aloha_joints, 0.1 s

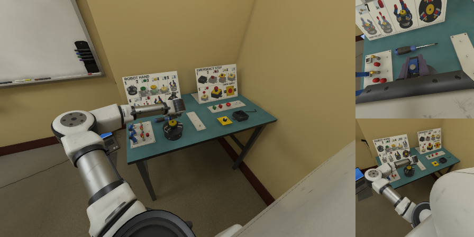R joints -24 103 99 110 -54 -71 91, 807 -252 978, 70 -8 -71, -12 -99 0, 19. Torso joints 651. Base. Head -26 41. Camera 246 -37 1451, 68 -33 -65, -44 -90 0
[-0.425, 1.804, 1.724, 1.913, -0.939, -1.247, 1.582, 0.17, 0.651, 0.000, 0.000, 0.000, -0.451, 0.711]

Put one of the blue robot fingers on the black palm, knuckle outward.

[-0.421, 1.796, 1.731, 1.912, -0.928, -1.247, 1.575, 0.00, 0.651, 0.000, 0.000, 0.000, -0.448, 0.712]
